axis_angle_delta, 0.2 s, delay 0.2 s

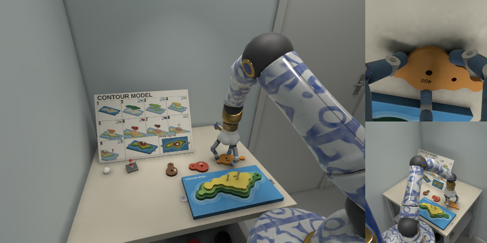R 532 41 17, 0 0 -100, -29 -96 0, 62, tips 0 -35 146, 36 21 146, -35 20 146. Base. Camera -49 376 529, 86 -21 -46, -23 -97 1

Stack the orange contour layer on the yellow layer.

position: -0.9 0.1 3.0; rotation: 0.00 -0.01 1.00 10.6; gripper: 4.7; thumb: 0.0 1.9 -0.6; index: -2.5 -1.4 -0.8; middle: 2.5 -1.5 -0.8
base: 0.0 0.0 0.0
